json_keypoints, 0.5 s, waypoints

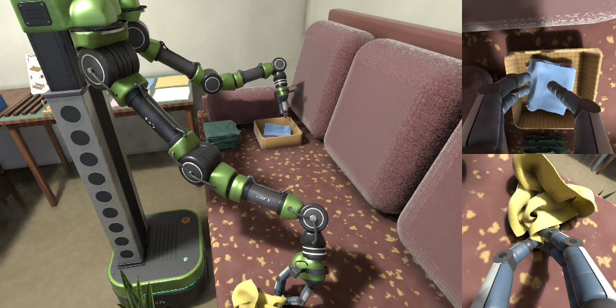R 478 -655 722, -60 -15 -79, -49 84 21, 0, tips 0 -4 146, 12 5 148, -12 3 147. L 748 232 830, 17 4 -98, -12 -99 -6, 26, tips 0 22 145, 12 -21 146, -12 -21 146. Base. Camera 322 -1043 1454, 9 83 -55, 99 -14 -5
{"right": {"points": [549.6, -637.2, 816.6, 482.6, -663.3, 720.0, 472.8, -646.5, 724.2], "thumb": [0.0, -4.2, 145.7], "index": [11.5, 4.9, 147.7], "middle": [-11.5, 3.3, 146.7]}, "left": {"points": [727.9, 227.6, 948.6, 745.2, 209.2, 829.0, 751.0, 255.0, 831.8], "thumb": [0.0, 22.1, 145.2], "index": [11.5, -21.5, 146.5], "middle": [-11.5, -21.1, 146.4]}, "base": [0.0, 0.0, 0.000]}

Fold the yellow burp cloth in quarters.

{"right": {"points": [548.0, -639.2, 860.4, 485.0, -654.0, 758.9, 475.8, -637.1, 764.1], "thumb": [0.0, 20.7, 130.7], "index": [11.5, -17.2, 136.7], "middle": [-11.5, -17.0, 136.7]}, "left": {"points": [728.4, 226.6, 948.6, 745.2, 204.4, 828.8, 752.0, 258.0, 832.0], "thumb": [0.0, 26.1, 145.2], "index": [11.5, -25.5, 146.5], "middle": [-11.5, -25.1, 146.4]}, "base": [0.1, 0.0, 0.000]}
